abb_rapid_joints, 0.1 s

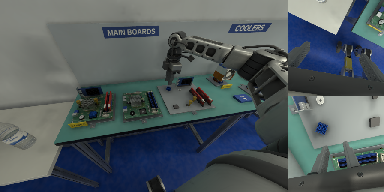R joints 88 58 -82 85 -91 95 -50, 491 -349 97, 0 1 -100, -98 22 0, 32. L joints 111 65 -85 101 104 -111 39, 403 330 234, 0 0 -100, 0 -100 0, 110. Torso joints 386. Base. Camera 116 -33 407, 68 -29 -68, -39 -92 0
T_ROB_R: MoveAbsJ [87.7,57.6,-82.3,84.7,-91.3,95.4,-50.4], vmax, fine, tool0;
T_ROB_R: g_MoveTo 32.0;
T_ROB_L: MoveAbsJ [110.7,65.0,-85.2,101.1,103.9,-111.2,39.1], vmax, fine, tool0;
T_ROB_L: g_MoveTo 110.0;
Set_torso [386.2];
Set_base [0.0,0.0,0.0];

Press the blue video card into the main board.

T_ROB_R: MoveAbsJ [87.9,59.9,-81.8,78.1,-92.1,95.9,-59.4], vmax, fine, tool0;
Set_base [-0.2,0.0,0.0];
